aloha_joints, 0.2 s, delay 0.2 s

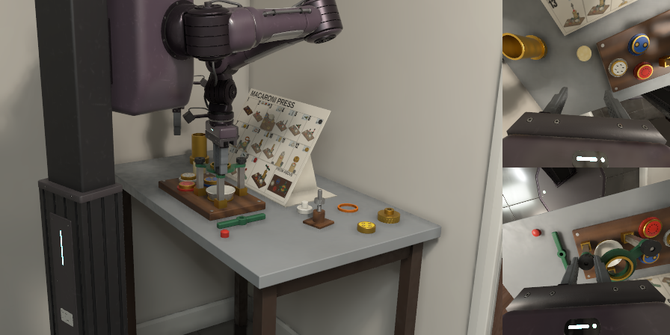R joints 95 18 -116 123 -67 -9 38, 301 -47 134, 0 0 -100, 43 90 0, 28. L joints 107 54 -125 105 -67 4 94, 456 282 161, 0 0 -100, -71 -71 0, 70. Torso joints 753. Base. Camera -910 -1163 630, 74 61 -29, 64 -76 2
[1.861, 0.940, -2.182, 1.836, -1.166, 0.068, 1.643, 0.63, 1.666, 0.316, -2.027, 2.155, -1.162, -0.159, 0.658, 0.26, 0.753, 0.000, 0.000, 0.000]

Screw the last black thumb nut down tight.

[1.839, 0.943, -2.164, 1.829, -1.170, 0.058, 1.637, 0.63, 1.577, 0.348, -1.958, 2.140, -1.238, -0.211, 1.452, 0.00, 0.757, 0.000, 0.000, 0.000]
